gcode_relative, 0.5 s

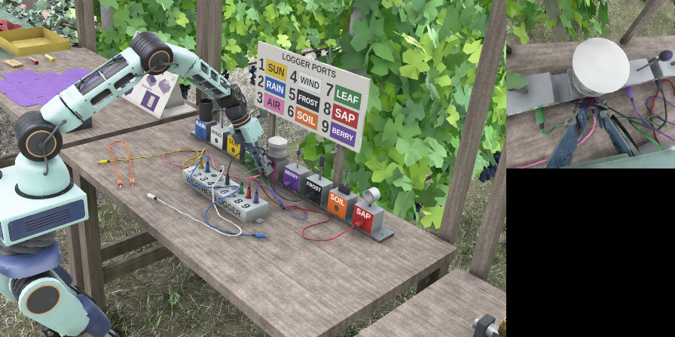R 727 -114 53, 36 -29 -89, 0 -95 31, 18. Base. Camera -453 -1362 922, 60 66 -45, 76 -65 5

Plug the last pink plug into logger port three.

G91 G1 X-1.5 Y0.9 Z8.7 A0.0 B0.3 C0.0 S22.7
